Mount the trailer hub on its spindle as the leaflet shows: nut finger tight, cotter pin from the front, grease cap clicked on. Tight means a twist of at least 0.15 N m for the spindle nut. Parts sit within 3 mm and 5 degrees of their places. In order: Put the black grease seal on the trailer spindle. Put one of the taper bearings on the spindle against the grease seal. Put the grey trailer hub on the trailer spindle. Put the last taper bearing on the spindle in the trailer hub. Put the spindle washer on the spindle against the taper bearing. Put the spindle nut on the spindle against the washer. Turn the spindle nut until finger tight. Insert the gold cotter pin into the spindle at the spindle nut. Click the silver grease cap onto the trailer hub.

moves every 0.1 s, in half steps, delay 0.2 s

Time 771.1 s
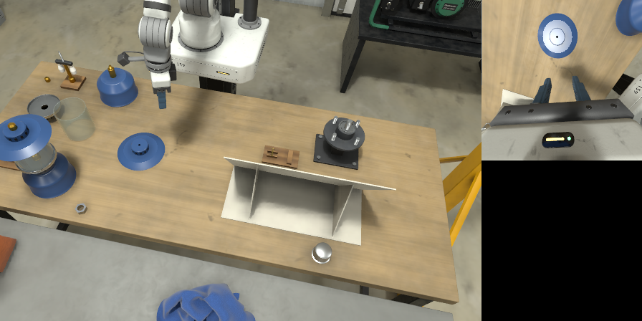C556 R451695426492600497472500596042e467570487

B547504540
R503500500 B544504536
B539505529
B532505522
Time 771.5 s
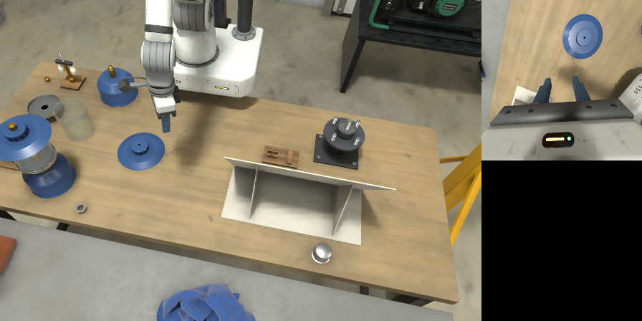C556 R457696404492600497463500593042e467570468

B524506510
R499500501 B516507499
hold
hold
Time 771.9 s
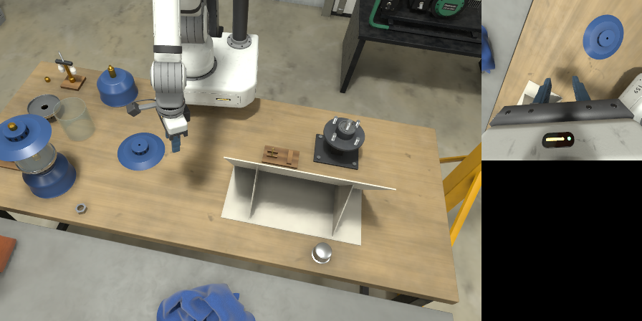C556 R463696391492600496456500590042e467570457

hold
hold
hold
R503514500 B500500500
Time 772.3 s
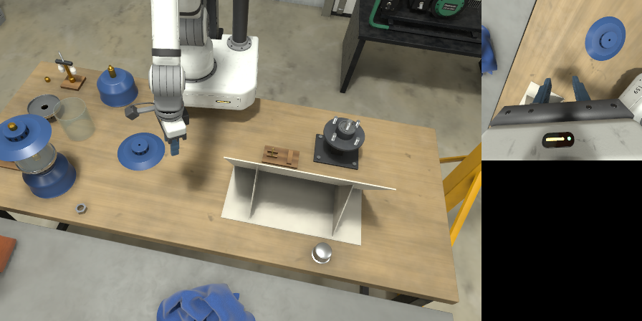C556 R462695391492600496457500590042e467570456

R504534498500502500500
R493560493501504499500
R474580484501506496500
R449582479501506496500
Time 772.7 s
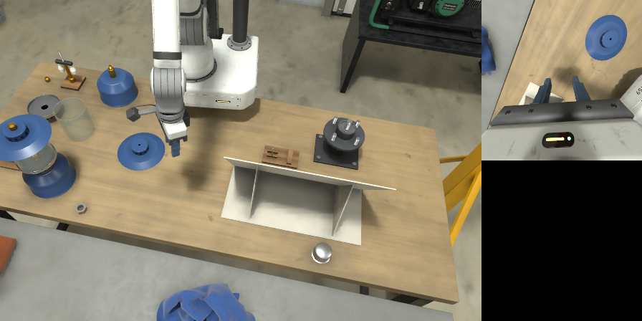C556 R462700390492600496458500591042e467572450

R429570473500508497500
R413554472500508497500
R404542470500508497500
R399534470501506499500
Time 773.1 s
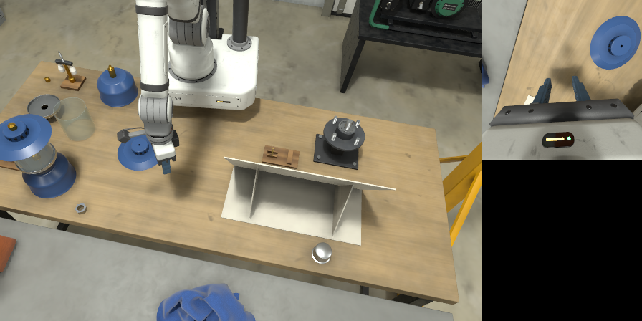C556 R451716385495600498463500593042e459580433

R399530470501506499500
R399526470501506499500
R396524470500506500500
R396524470499506499500
